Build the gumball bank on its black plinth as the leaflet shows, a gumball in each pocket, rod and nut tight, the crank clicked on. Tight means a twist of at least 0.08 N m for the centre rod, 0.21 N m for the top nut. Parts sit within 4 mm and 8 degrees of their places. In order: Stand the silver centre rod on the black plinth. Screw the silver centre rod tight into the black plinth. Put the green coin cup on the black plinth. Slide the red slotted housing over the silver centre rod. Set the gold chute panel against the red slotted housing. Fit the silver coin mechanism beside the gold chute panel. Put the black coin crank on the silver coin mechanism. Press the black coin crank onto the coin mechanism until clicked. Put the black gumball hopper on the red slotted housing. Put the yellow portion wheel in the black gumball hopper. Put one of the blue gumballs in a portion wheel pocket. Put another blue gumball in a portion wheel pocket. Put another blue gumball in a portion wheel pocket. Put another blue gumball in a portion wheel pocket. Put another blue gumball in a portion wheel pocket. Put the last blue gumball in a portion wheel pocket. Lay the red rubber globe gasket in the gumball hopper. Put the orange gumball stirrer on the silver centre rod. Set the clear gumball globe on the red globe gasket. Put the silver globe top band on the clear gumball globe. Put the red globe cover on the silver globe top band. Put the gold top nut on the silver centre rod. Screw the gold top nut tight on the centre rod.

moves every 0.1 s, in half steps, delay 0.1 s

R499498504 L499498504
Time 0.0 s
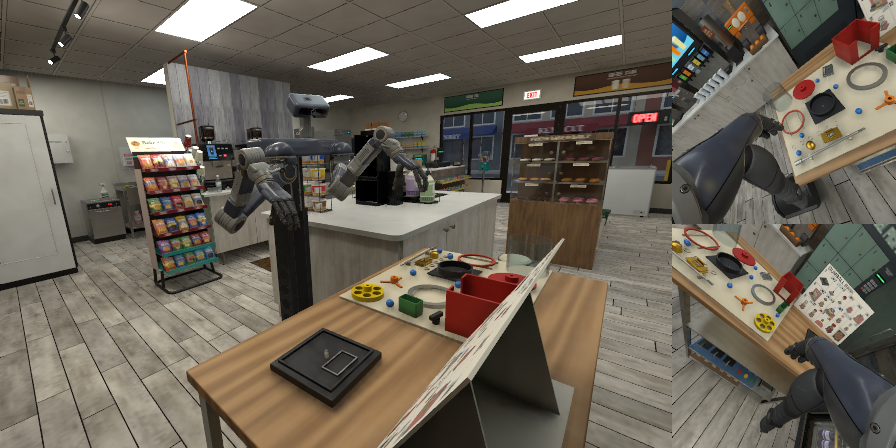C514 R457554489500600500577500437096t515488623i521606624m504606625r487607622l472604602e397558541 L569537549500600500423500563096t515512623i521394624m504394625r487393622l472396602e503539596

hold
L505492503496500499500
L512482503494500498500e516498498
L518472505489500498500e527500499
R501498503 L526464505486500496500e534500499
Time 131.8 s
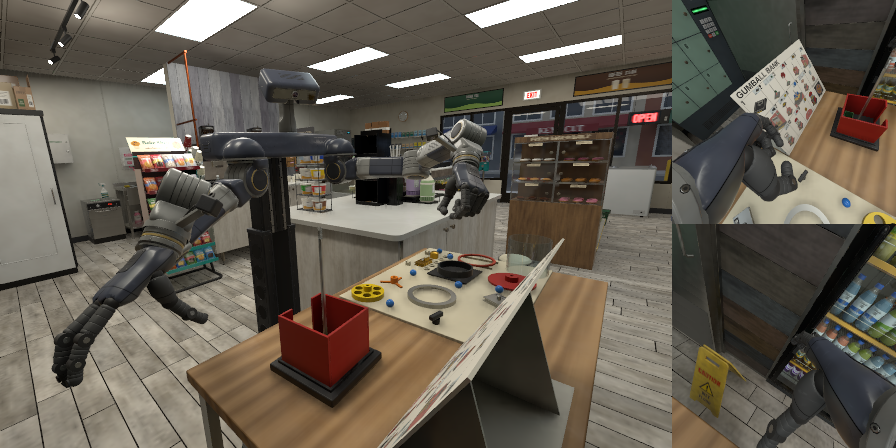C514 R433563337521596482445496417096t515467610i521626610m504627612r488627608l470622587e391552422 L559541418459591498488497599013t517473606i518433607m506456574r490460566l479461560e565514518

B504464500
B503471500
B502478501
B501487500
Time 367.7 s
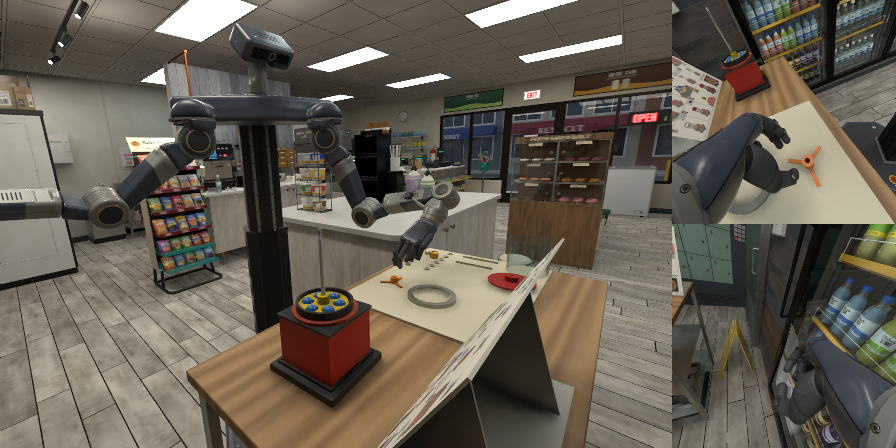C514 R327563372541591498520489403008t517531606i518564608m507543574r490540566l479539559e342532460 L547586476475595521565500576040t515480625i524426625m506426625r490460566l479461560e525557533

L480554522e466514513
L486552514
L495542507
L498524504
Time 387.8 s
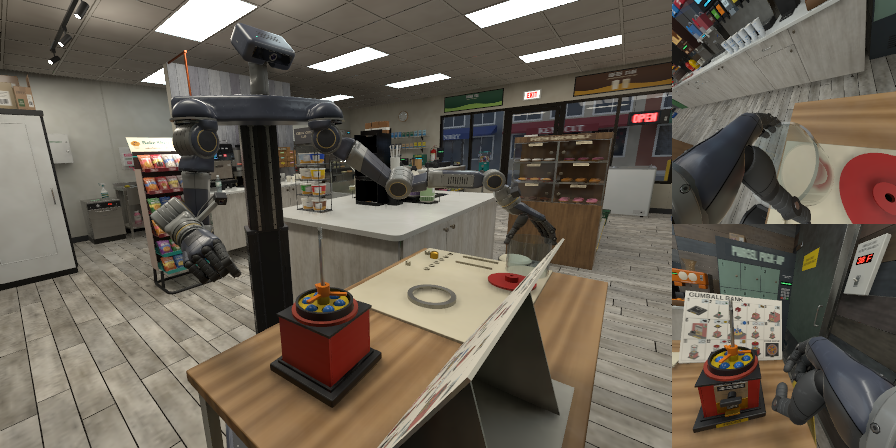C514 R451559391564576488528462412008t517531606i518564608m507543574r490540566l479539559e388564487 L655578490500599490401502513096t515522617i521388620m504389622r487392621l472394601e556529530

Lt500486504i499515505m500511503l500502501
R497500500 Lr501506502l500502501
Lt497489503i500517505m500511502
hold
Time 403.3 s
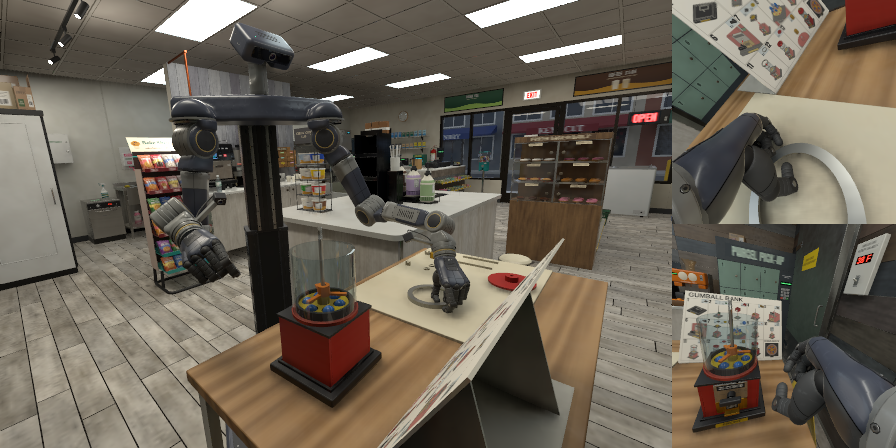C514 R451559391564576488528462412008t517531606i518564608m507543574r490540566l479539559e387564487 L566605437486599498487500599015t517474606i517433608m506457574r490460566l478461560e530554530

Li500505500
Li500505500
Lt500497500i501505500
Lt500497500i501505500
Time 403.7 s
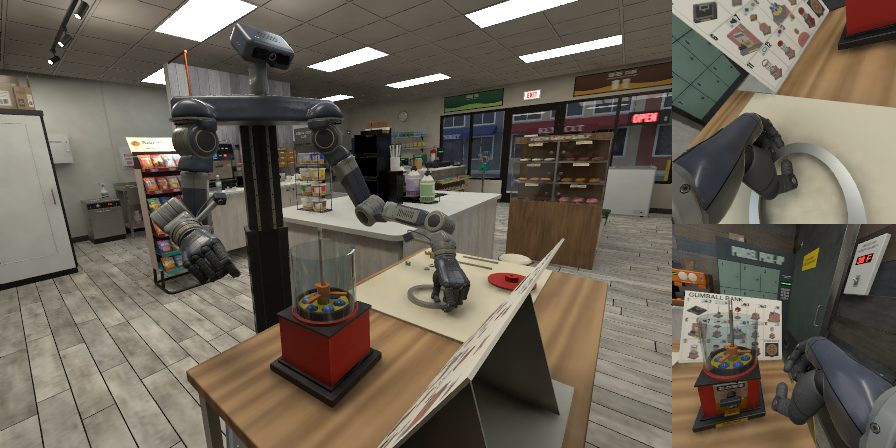C514 R451559391564576488528462412008t517531606i518564608m507543574r490540566l479539559e387564487 L566605437486599498487500599009t518471606i518438608m506457574r490460566l478461560e530554530

Lt499496500i500503500
Lt500496500i500499500
Lt500496500
Lt500496500
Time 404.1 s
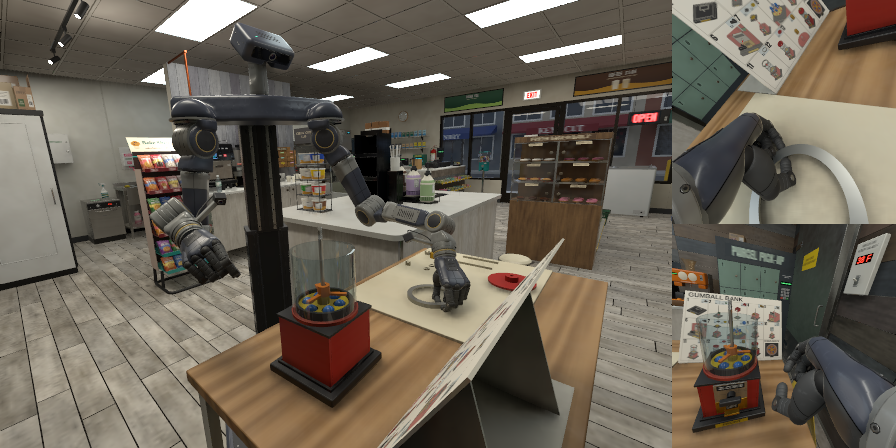C514 R451559391564576488528462412008t517531606i518564608m507543574r490540566l479539559e387564487 L566605437486599498487500599004t518467606i518440608m506457574r490460566l478461560e530554530

Lt500496500
hold
Lt500501500
Lt500499499i500503499m500500499r500500499l500500499
Lt500497498i500505498m500500497r500500497l501500497
Lt501495498i501506498
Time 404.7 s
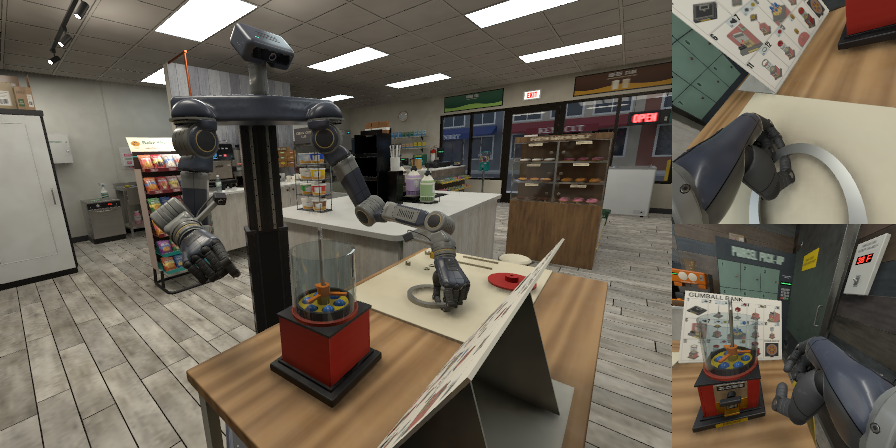C514 R451559391564576488528462412008t517531606i518564608m507543574r490540566l479539559e387564487 L566605437486599498487500599003t518466606i518440607m506457574r490460566l478461559e530554530

Li501504498m500500497r500500497l501499497
Lt501494498i501504498m500500497r500500497l501500497
Lt500495498m500500497r500500497l500500498
Lt500495498m500500497r500500497l500500498
L498496501i501505498m500500497r500500497l500500498
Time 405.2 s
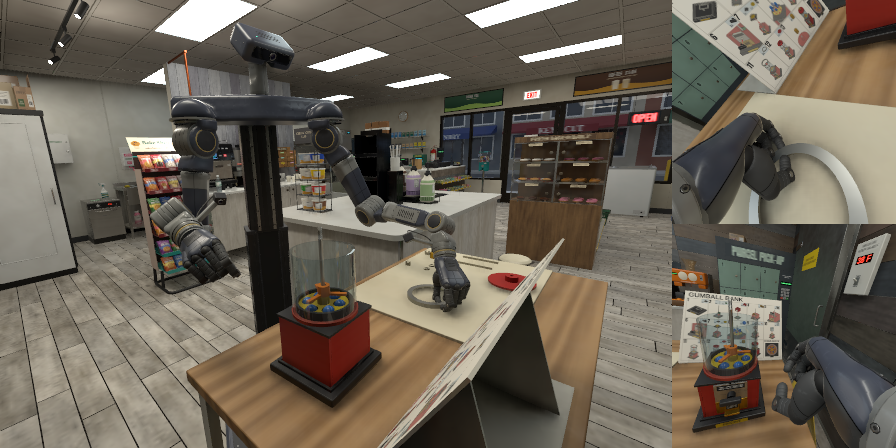C514 R451559391564576488528462412008t517531606i518564608m507543574r490540566l479539559e387564487 L566605437486599498487500599001t518464605i519441607m506456569r490460561l479461555e530554530

L498478501
L497458500t500496499i500504499m500500497r500499498l500499498
L493446498i500503499m500500497
L485442492t500497498m500499498
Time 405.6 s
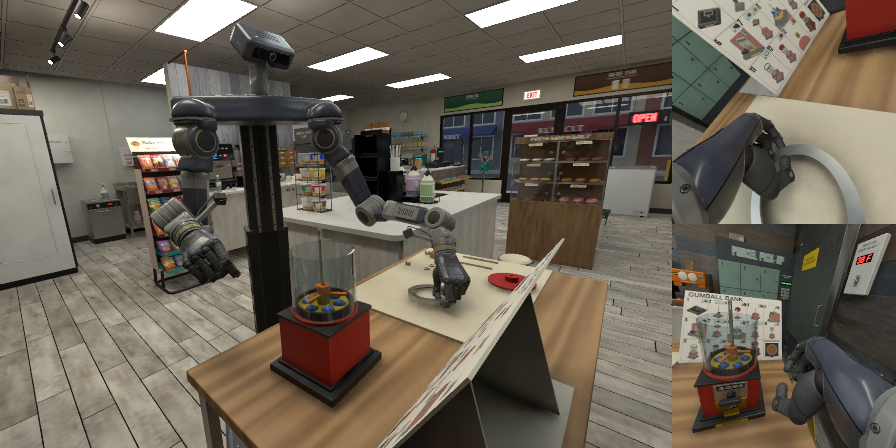C514 R451559391564576488528462412008t517531606i518564608m507543574r490540566l479539559e387564487 L565600437486599498487500599002t518465606i518441607m507456565r490460558l479460552e531554530

L471444475501500502500t501495497r499499499l500499499e522488489
L454446458501502504500i501504498m500499499
L442448450t501494496r500499499
L438446445501502504500t501493496i501505498r500498499
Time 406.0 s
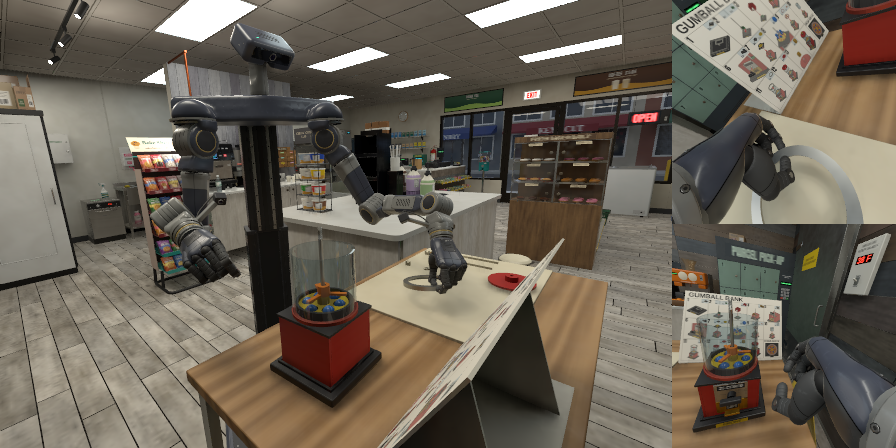C514 R451559391564576488528462412008t517531606i518564608m507543574r490540566l479539559e387564487 L558588430484599498488500599002t518465606i519441607m506455563r490459557l478459551e535551526

L434444443500502506500t500493497
L435444442
L437444443500500503500
L441440445500502506500e520468446
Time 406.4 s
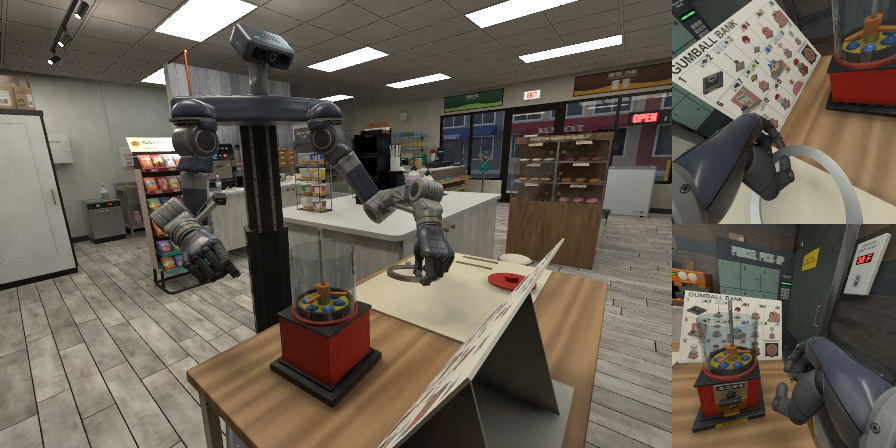C514 R451559391564576488528462412008t517531606i518564608m507543574r490540566l479539559e387564487 L544576417482598498489499599002t517465606i519441607m507455563r490457556l478459551e538547515

L444436445500502506500e521462444
L448434447498502504500e517460439
L452428449498502504500
L457422452498502504500
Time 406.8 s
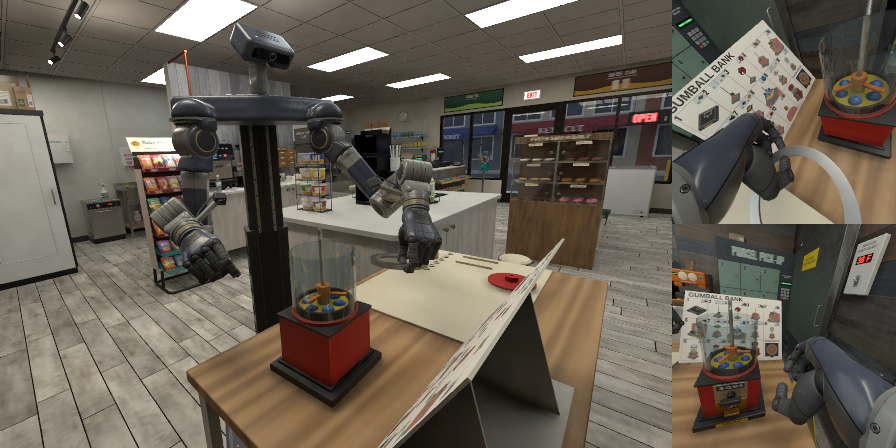C514 R451559391564576488528462412008t517531606i518564608m507543574r490540566l479539559e387564487 L532562404478598498490500600002t517465606i519441607m507455563r490457556l478459551e542539503

L463418453497504500500
L464418454496504498500
L459420454495504497500
L447426453495504494500
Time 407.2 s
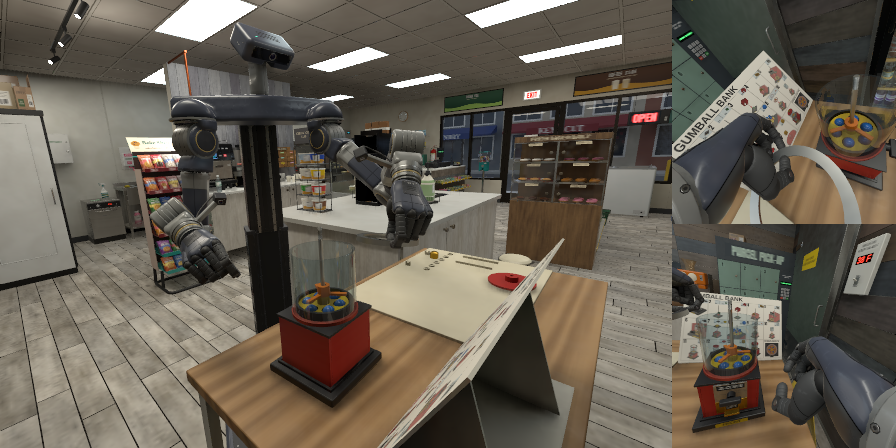C514 R451559391564576488528462412008t517531606i518564608m507543574r490540566l479539559e387564487 L524544393478597497493502600002t517465606i519441607m507455563r490457556l478459551e543528489

L436436452496504493500e484446440
L428448451496504493500e475450442
L420460452495502494500e464460444
L416472456496502495500e456466448
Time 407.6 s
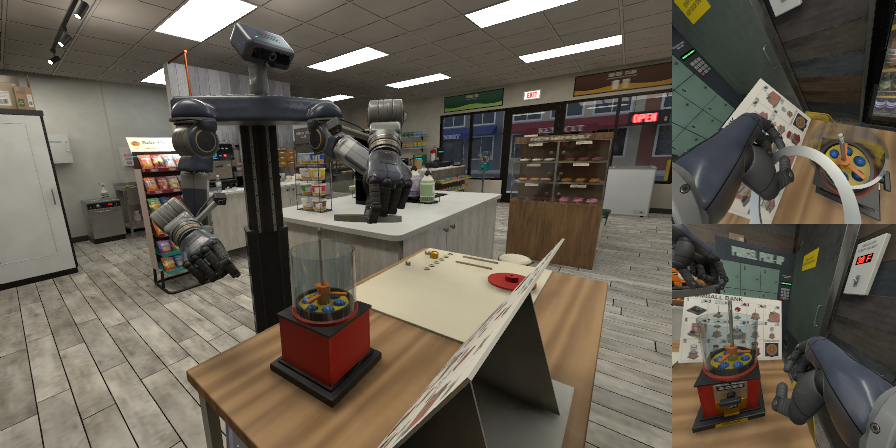C514 R451559391564576487528462412008t517531606i518564608m507543574r490540566l479539559e387564487 L509531382483598494496505600002t517465606i519441607m507455563r490457556l478459551e537517476

L418484459497502497500e453472453
L428498464497502497500e455480462
L455530480497500497500e470504483
L482558494e488526505
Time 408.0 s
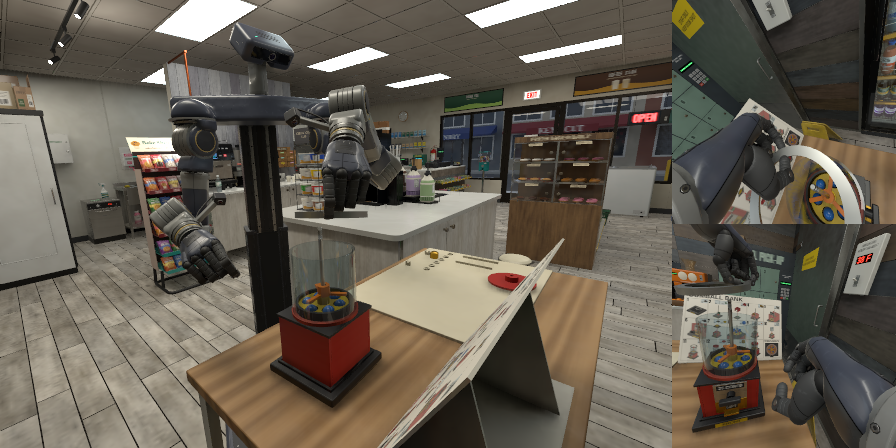C514 R450559391564576488528462412008t517531606i518564608m507543574r490540566l479539559e387564487 L493530372485599493498507600002t517465606i519441607m507455563r490457556l478459551e528514469

L498566501
L503554503
L501530504
hold
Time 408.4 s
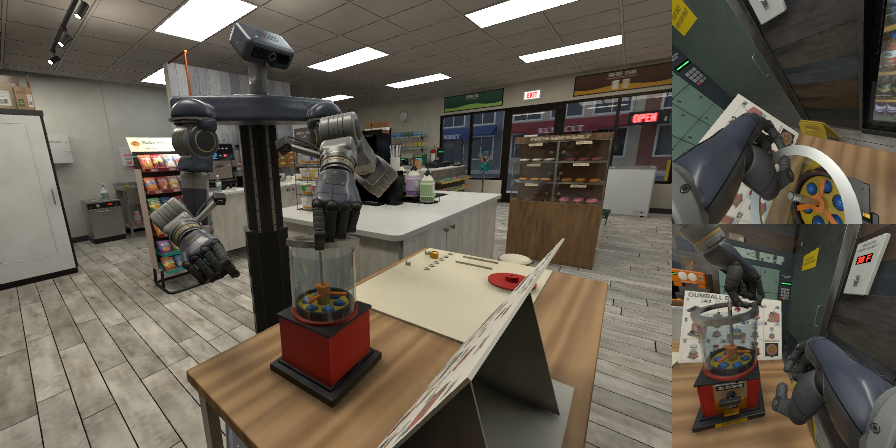C514 R451559391564576488528462412008t517531606i518564608m507543574r490540566l479539559e387564487 L492543372485599493497507600001t517464606i519441607m507455563r490457556l478459551e528520471

hold
Lt502494496
hold
hold
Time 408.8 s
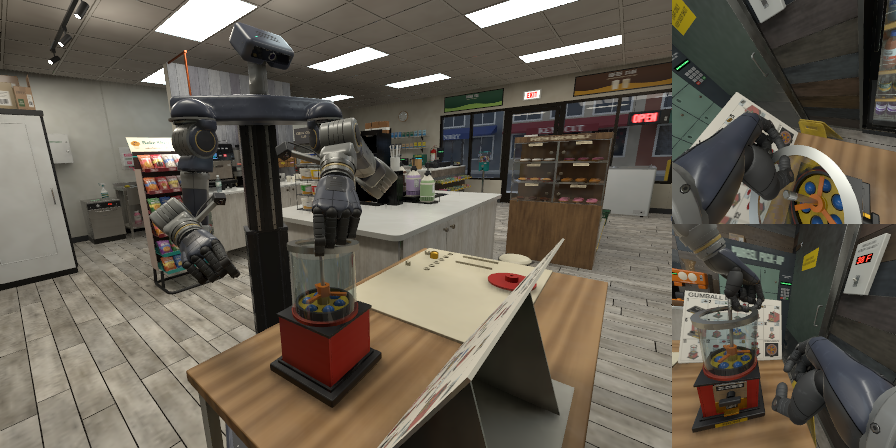C514 R450559391564576488528462412008t517531606i518564608m507543574r490540566l479539559e387564487 L492543372486599492497507600001t518464606i519441607m507455563r490457556l478459551e528520471

L501498504
L502498506
hold
hold
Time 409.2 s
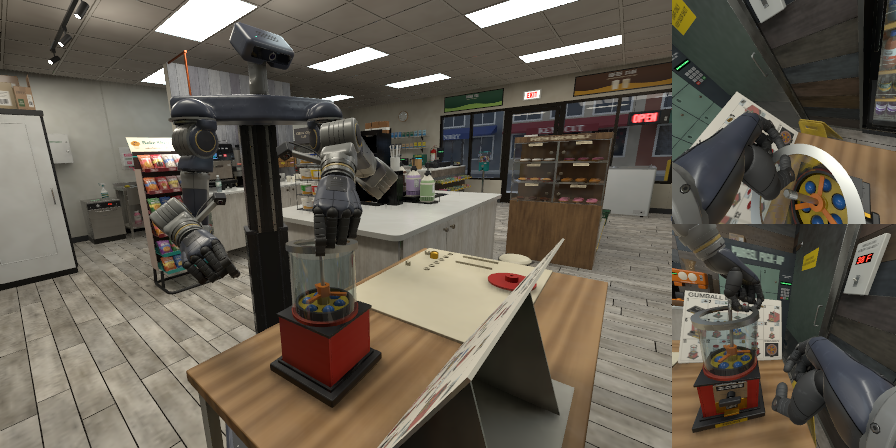C514 R451559391564576488528462412008t517531606i518564608m507543574r490540566l479539559e387564487 L492543372486599492497507600001t519464605i519441607m507455563r490457556l478459551e528520471

hold
L498496501510500497500
L498494501517500496500
L496500501512500498500
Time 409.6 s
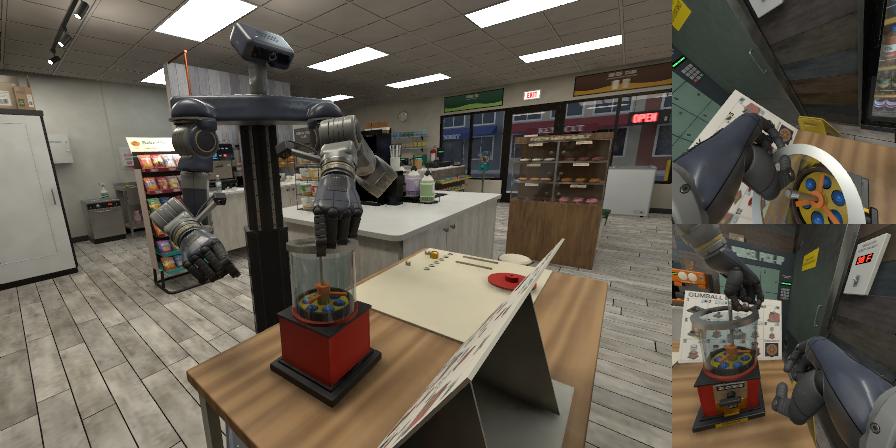C514 R451559391564576488528462412008t517531606i518564608m507543574r490540566l479539559e387564487 L492543372487599499498501600001t519464605i519441607m507455563r490457556l478459551e526517469

L497508503504500499500
L500510503
L503510503
L501506502
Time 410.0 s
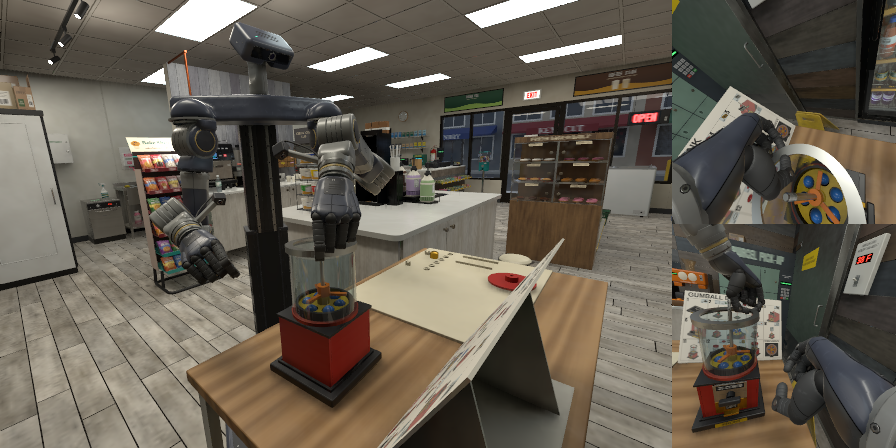C514 R450559391564576488528462412008t517531606i518564608m507543574r490540566l479539559e387564487 L492545372488599501498499600001t519464605i519441607m507455563r490457556l478459551e525517468

L500500500
L499498498
L500498497
L500502500503500500500
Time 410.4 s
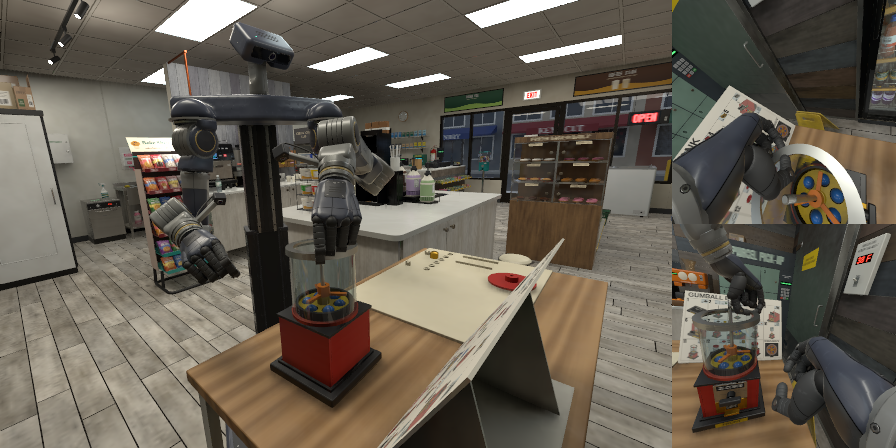C514 R450559391564576488528462412008t517531606i518564608m507543574r490540566l479539559e387564487 L492546371488599501498499600001t519464605i519441607m507455563r490457556l478459551e525517468

L500504503507500499500
L500506503510500499500
L498504504508500501500
L500502506
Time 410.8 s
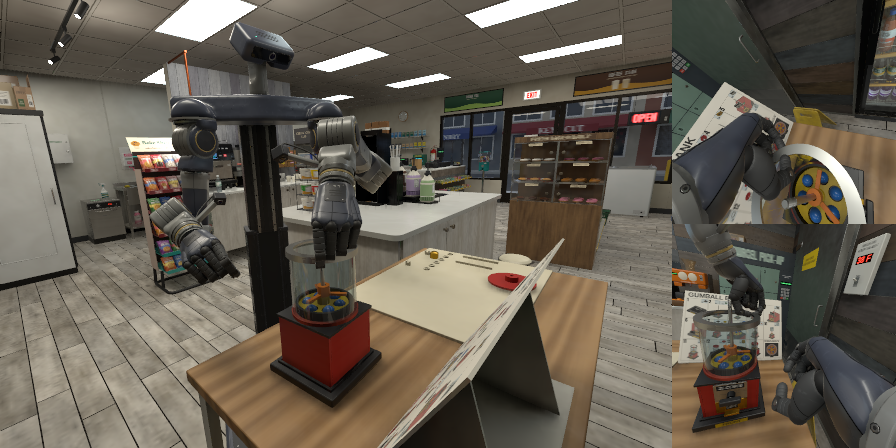C514 R451559391564576488528462412008t517531606i518564608m507543574r490540566l479539559e387564487 L492547371488599507498493600001t519464605i519441607m507455563r490457556l478459551e523515466

hold
hold
Lt500496498i500504498
Lt500499499i500501499
Lt500501500i500499500
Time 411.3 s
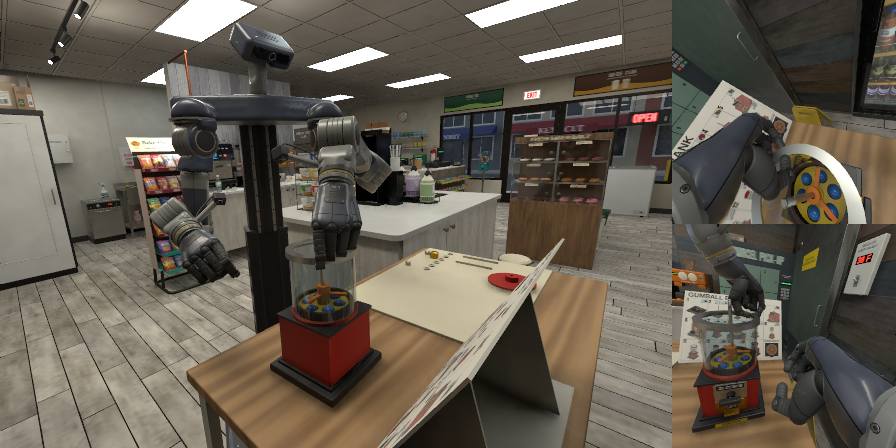C514 R451559391564576488528462412008t517531606i518564608m507543574r490540566l479539559e387564487 L492547372488599507498492600002t518465606i518441607m507455563r490457556l478459551e523515466

Lt500502500i500498500
Lt500503501i500497500
Lt500504501i500496500
Lt499506501i499494500m500501505r500500503l500500503
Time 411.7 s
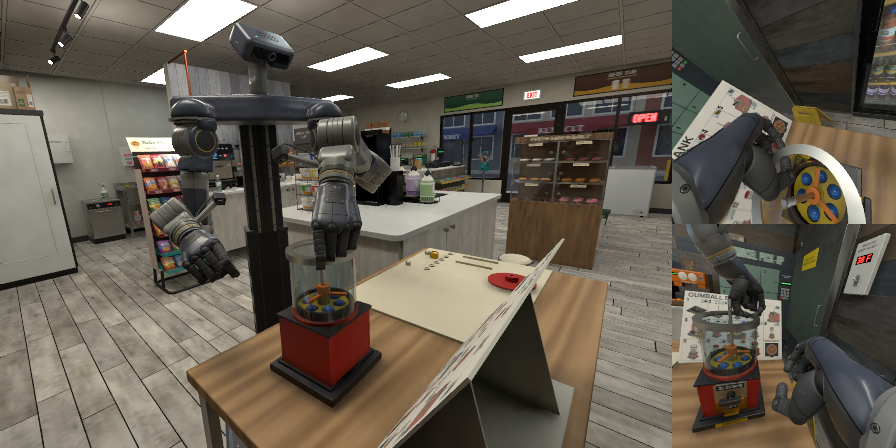C514 R450559391564576488528462412008t517531606i518564608m507543574r490540566l479539559e387564487 L492547372488599507498492600006t518467606i518438607m507455563r490457556l478459551e523515466

L500500503t499505501m500501506r500501504l500501503
Lt499503500i499497500m500500506r500502507l501502506
Lm500500506l500501503
L500496503t500501499m500500505r500499503l500500503
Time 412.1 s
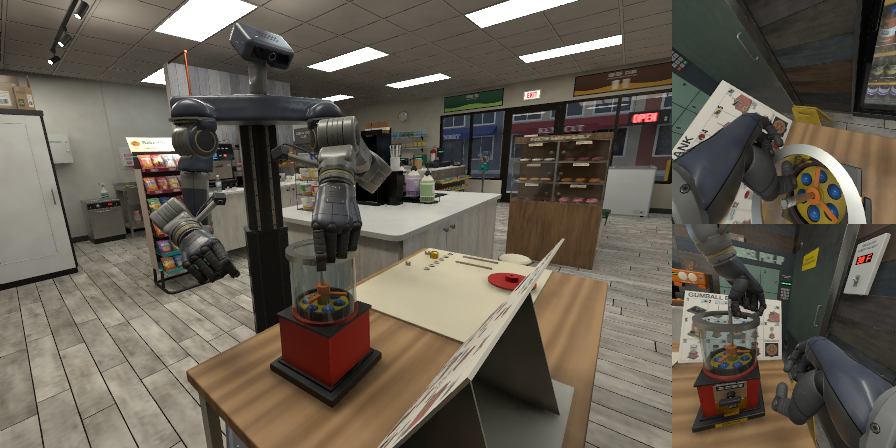C514 R451559391564576488528462412008t517531606i518564608m507543574r490540566l479539559e387564487 L492547372488599507498492600014t517473607i517433607m507456569r490459562l478460556e523515466

L503478500r500500502l500500502
L506458500m500500502
L507438499r500501502
L509428498l501500501
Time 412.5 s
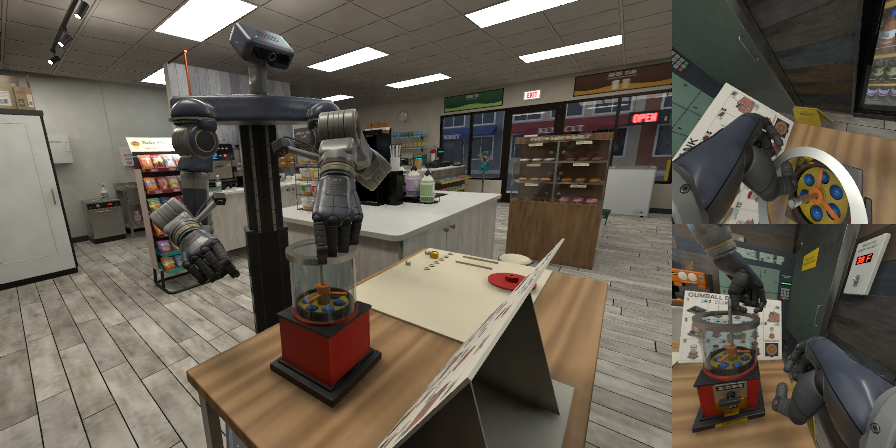C514 R451559391564576488528462412008t517531606i518564608m507543574r490540566l479539559e387564487 L493541371487599507498492600015t517474606i517433607m507456574r490459565l478460558e523511465

L509430498
L507444499e498460488
L503468500e501470492
Ll500501501e499488496
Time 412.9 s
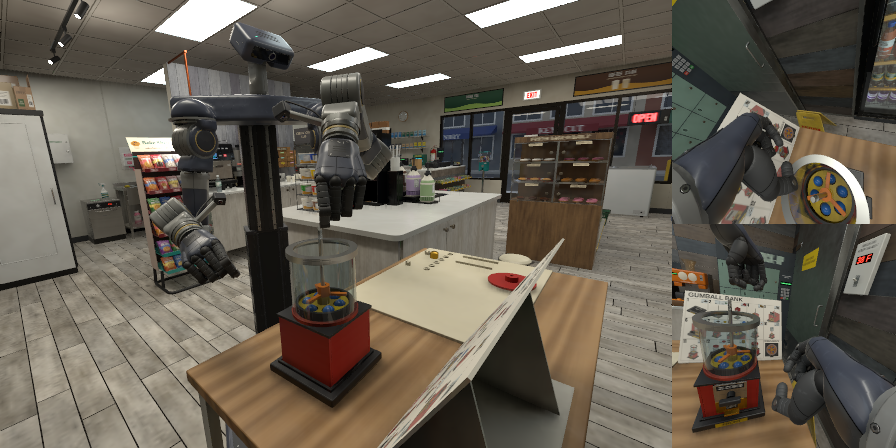C514 R450559391564576488528462412008t517531606i518564608m507543574r490540566l479539559e387564487 L494528370488599507498492600015t517474606i517433607m507456574r490459566l479460559e523503463

hold
L500498503
hold
Lt500502504i500496506m499500504
Lt500512514i500484515m499495522
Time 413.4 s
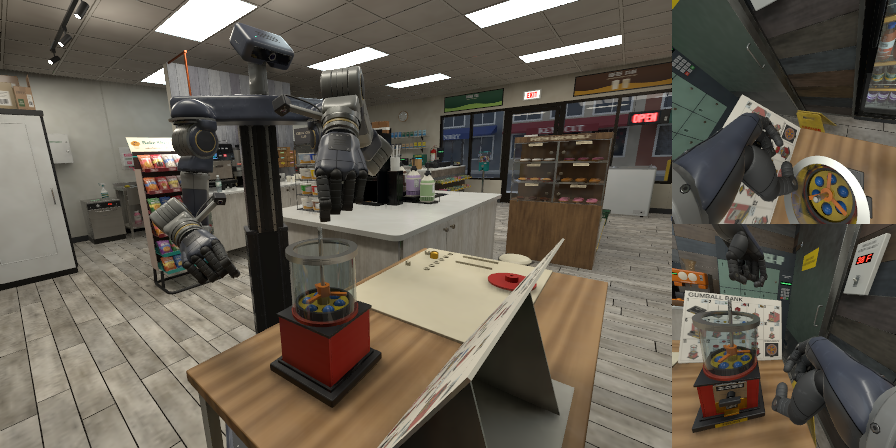C514 R451559391564576488528462412008t517531606i518564608m507543574r490540566l479539559e387564487 L494528370487599507498492600016t517474607i517431609m506456575r490459566l479461560e523503463

Lt500526517i504471516m498472543
Lt499532512i506469509m499449543
Lt500524503i505483502m500446525
Lt498512499i503494499m503467506
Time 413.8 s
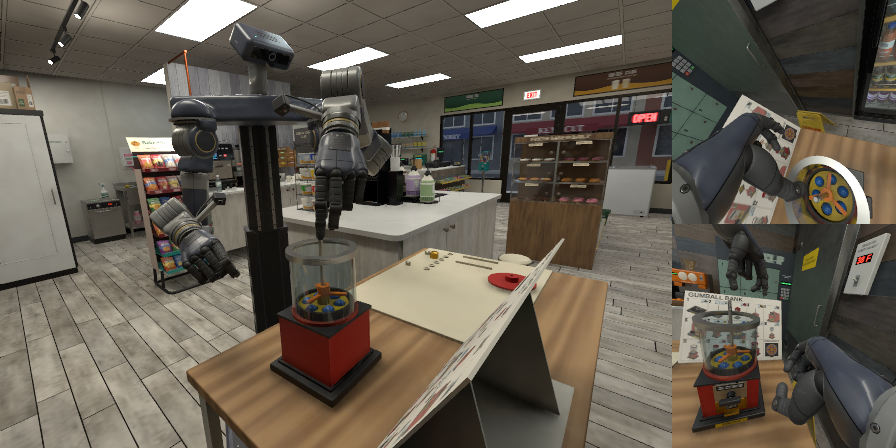C514 R451559391564576488528462412008t517531606i518564608m507543574r490540566l479539559e387564487 L494528370488599507498492600089t517507624i522396625m504409625r490459566l479461560e523503463

Lt498505499i502498499m502484500
hold
hold
L504500507i500498499m500501500
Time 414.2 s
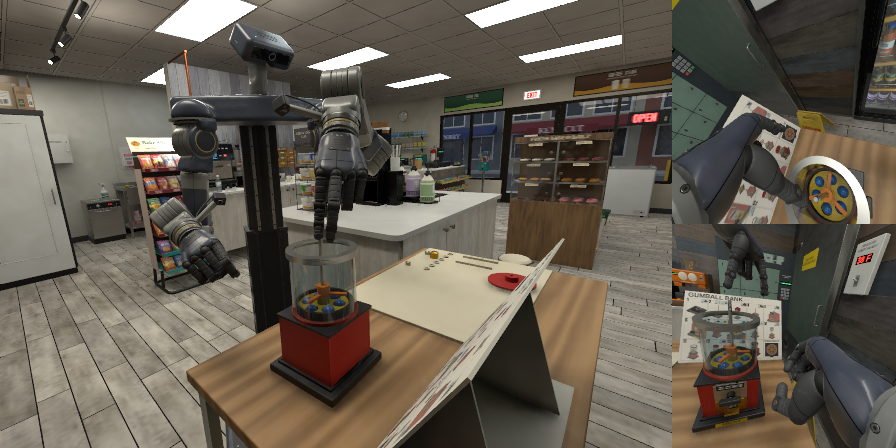C514 R450559391564576488528462412008t517531606i518564608m507543574r490540566l479539559e387564487 L494528370488599507498492600096t515512623i524399626m506394625r490459566l479461560e523503463

L521502519500498500500t500492501i500506500m500510500
L538506533500494500500t500489501i500509499m500512500
L560510549500490500500t500486501m500512500
L574512560499488498500t500488500i500508499m500512500
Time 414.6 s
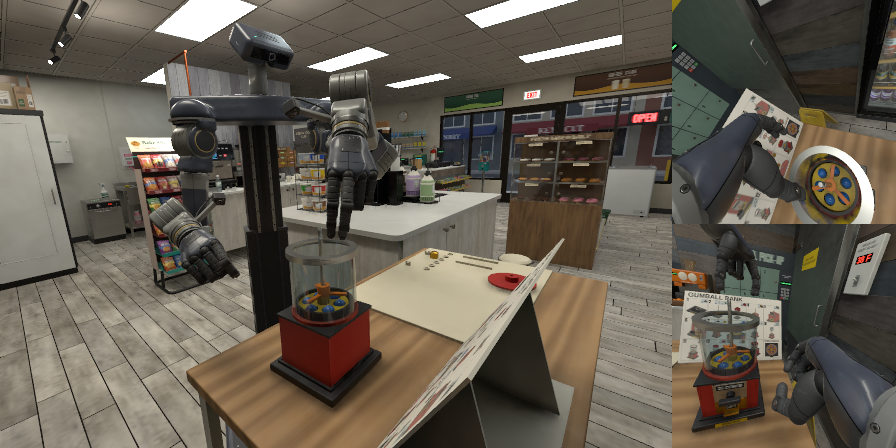C514 R450559391564576488528462412008t517531606i518564608m507543574r490540566l479539559e387564487 L502529376488599507493492599079t515501624i523408625m506406625r490459566l479461560e530508468

L581514565499486498500t500488500i500511500m500512500
L579514566500486500500t500495500i500506500m500505500e553534557
L579514566500486500500t500495500i500505500m500505500e549530558
L580514564499488498500t500498500i500501500m500501500e542532559
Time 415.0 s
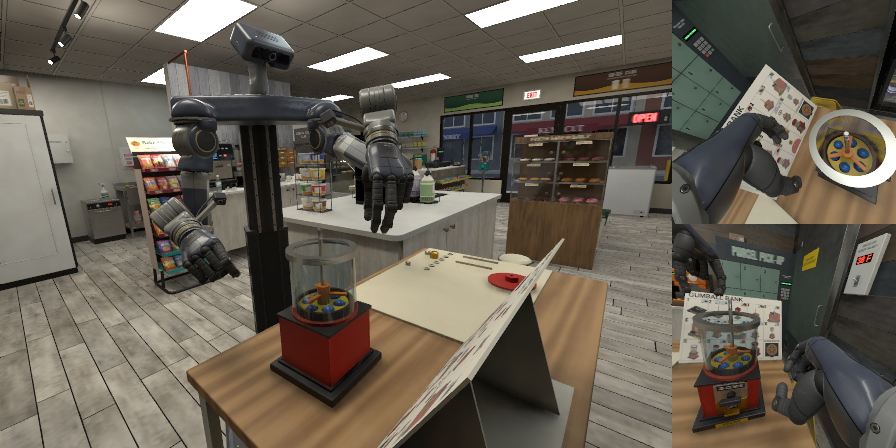C514 R451559391564576488528462412008t517531606i518564608m507543574r490540566l479539559e387563487 L520532390488599504482494598059t515491624i523417625m506416625r490459566l479461560e542517481

L580514564500488497500t500494500i500503500m500504500r500500498l500499498e536530558
L578514565502486499500t500499500i500501500m500501500r500501500l500499500e532526560
L578514565500486500500t500496500i500503500m500503500r500500499l500500499
L578514565499488498500t500501500i501500500m500499500r500500501l500500501
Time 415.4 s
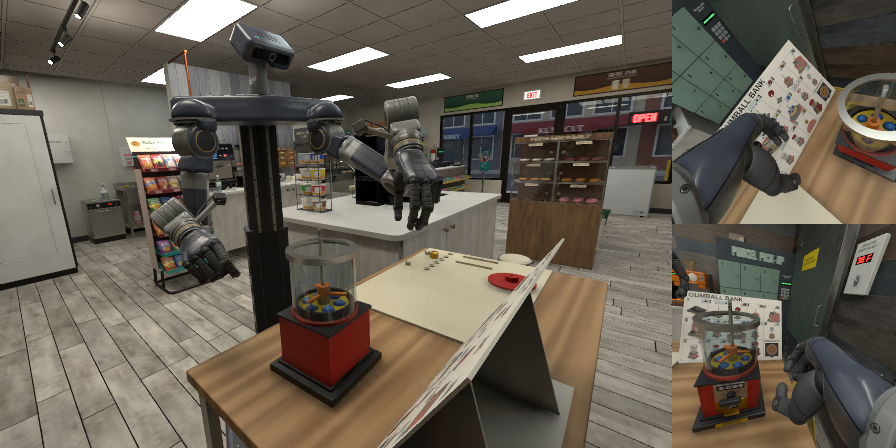C514 R451559391564576488528462412008t517531606i518564608m507543574r490540566l479539559e387564487 L538536404488599502472495596053t515487624i523419625m506419625r490460565l478461559e550524495

L580514564500488497500i500499500m500499500
L580514564502486499500m500499500
L578514565500486500500e513516559
L577514563499488498500e510514559
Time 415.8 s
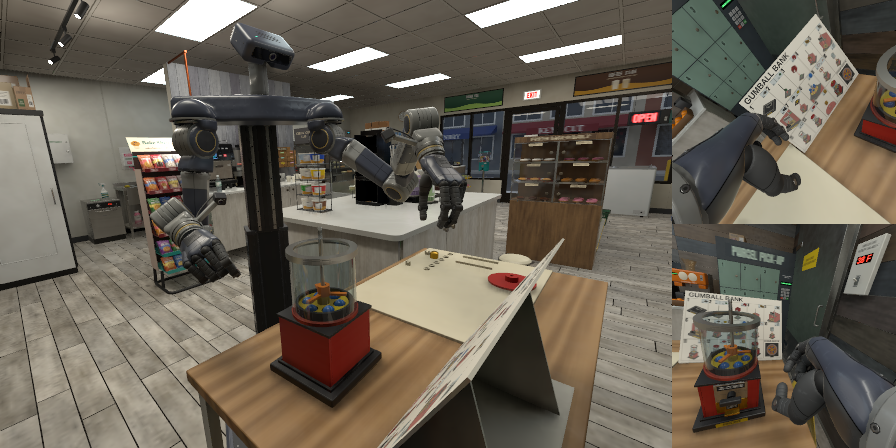C514 R451559391564576488528462412008t517531606i518564608m507543574r490540566l479539559e387564487 L556539419489599500462495593054t515487624i523419625m506418625r490460566l478461560e553529509

L577514563500488497500e507516555
L578518565500486497500e503516550
L577520563499486498500e499516548
L576522562499488498500e495514546
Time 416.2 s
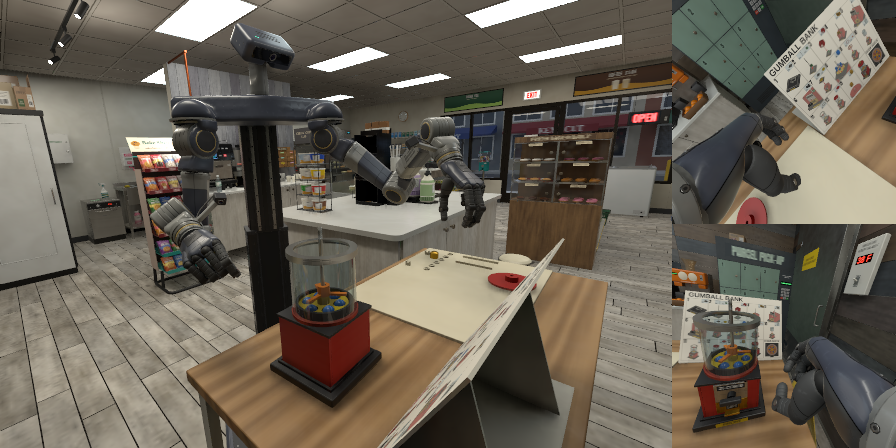C514 R451559391564576488528462412008t517531606i518564608m507543574r490540566l479539559e387564487 L574544432490600498453497588054t515488624i523419625m506418625r490460566l478461560e553533521

L576526562500488497500e494514542
L576532562500486497500e492514538
L573536562499486498500e491514536
L571538560499488498500
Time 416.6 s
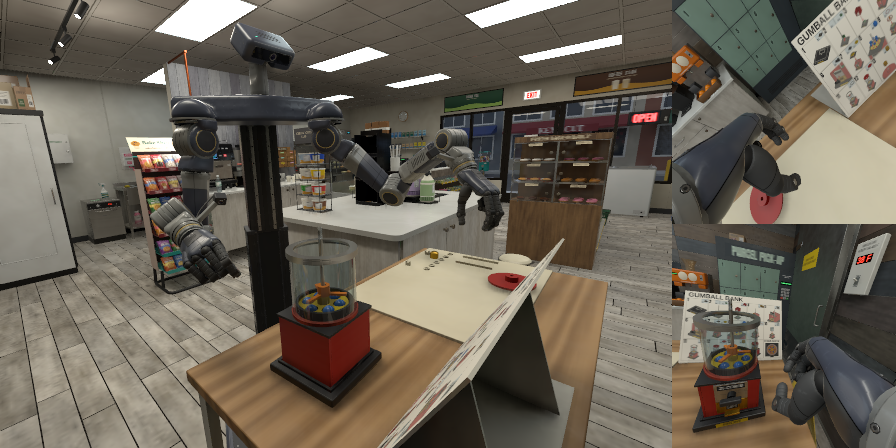C514 R451559391564576488528462412008t517531606i518564608m507543574r490540566l479539559e387564487 L591551446491600497445498583054t515488624i523419625m506418625r490460566l478461560e551536531

L569542557500488497500
L569544557500488497500
L568548556500488497500
L568550556499488498500
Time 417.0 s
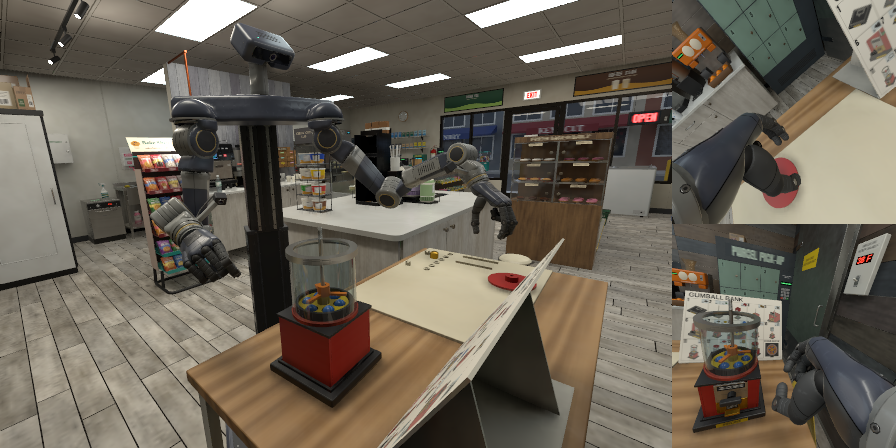C514 R451559391564576488528462412008t517531606i518564608m507543574r490540566l479539559e387564487 L607561459493600496437498578054t515488624i523419625m506418625r490460566l478461560e548539536

L568550556499488498500
L566550557500488497500e502496514
L565550555500488497500
L562548552500488497500
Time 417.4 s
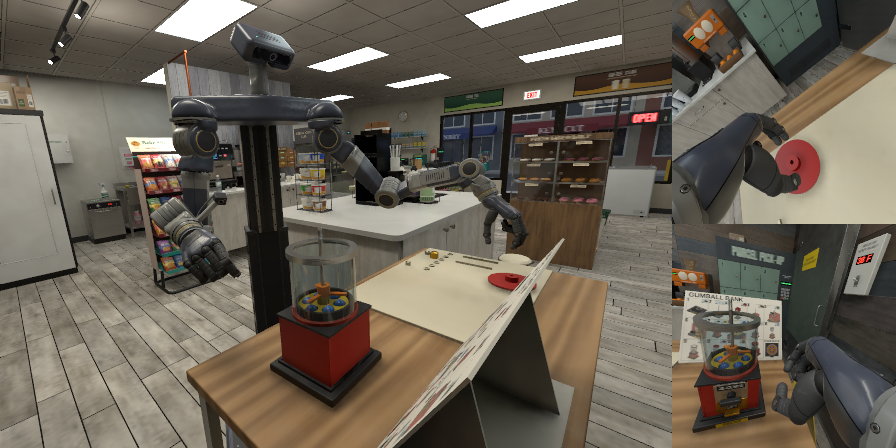C514 R451559391564576487528462412008t517531606i518564608m507543574r490540566l479539559e387564487 L622573471494600496431499572054t515488624i523419625m506418625r490460566l478461560e548539539

L552538543500490497500
L537526532500492497500
L520512517
hold
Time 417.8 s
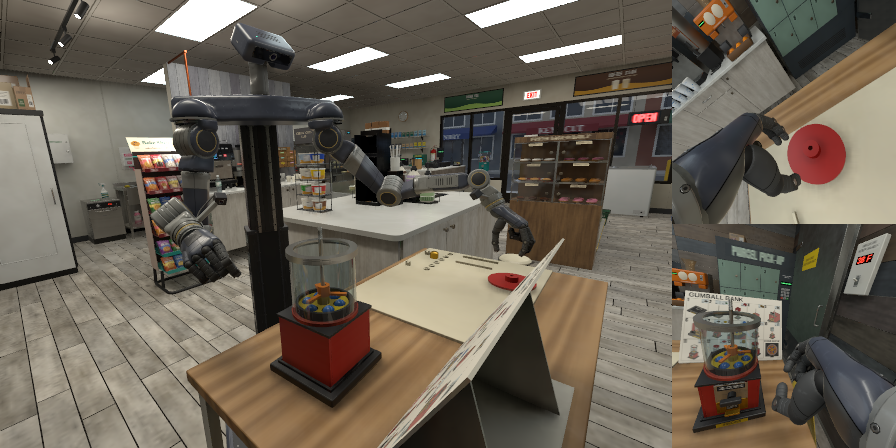C514 R451559391564576488528462412008t517531606i518564608m507543574r490540566l479539559e387564487 L632580478495600495427499568054t515488624i523419625m506418625r490460566l478461560e550537538

L496498501
L496498501
hold
hold
L496498498
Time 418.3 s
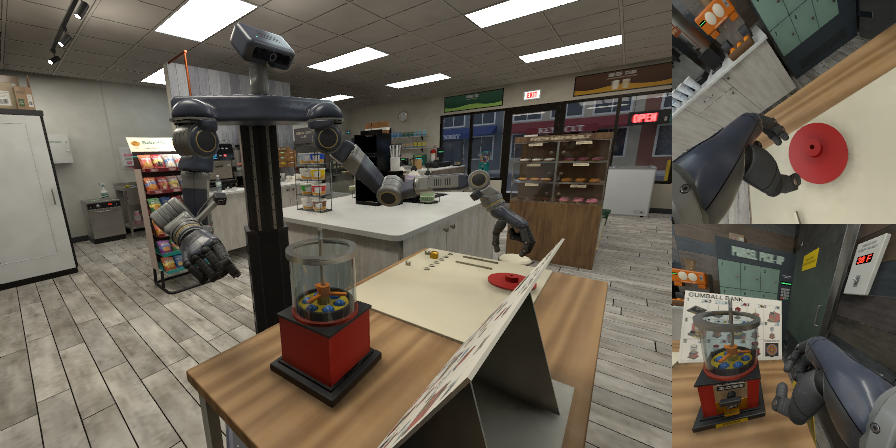C514 R451559391564576488528462412008t517531606i518564608m507543574r490540566l479539559e387564487 L632580478495600495427500568054t515488624i523419625m506418625r490460566l478461560e549538538

hold
L494496500
hold
hold
